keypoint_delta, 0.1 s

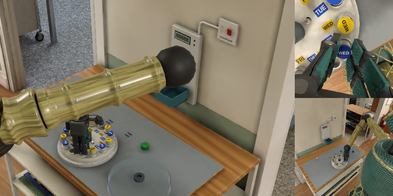R -229 1152 1287, -1 100 0, -11 0 -99, 21. Base. Camera 1243, 1 58 81, 100 -2 0

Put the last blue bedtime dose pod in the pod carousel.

R500506500500499495501499504 B500500500
